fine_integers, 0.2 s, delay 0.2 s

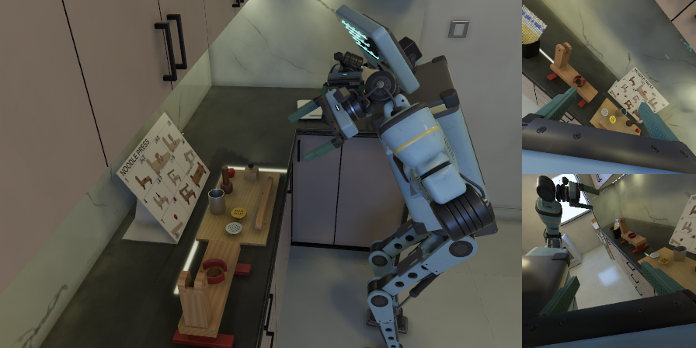R 304 -1 353, 9 96 -27, 98 -14 -16, 110. L 353 474 456, 82 21 -53, 45 -81 39, 110. Base. Camera 209 1350 931, 23 -81 -55, -97 -25 -3
30383,-146,35283,-15680,-12085,-10205,11000,35309,47366,45622,24880,9322,14597,11000,0,0,0

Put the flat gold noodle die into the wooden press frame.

30403,-132,35287,-15676,-12084,-10206,11000,41061,48730,39401,22677,12198,10062,11000,0,-2,0
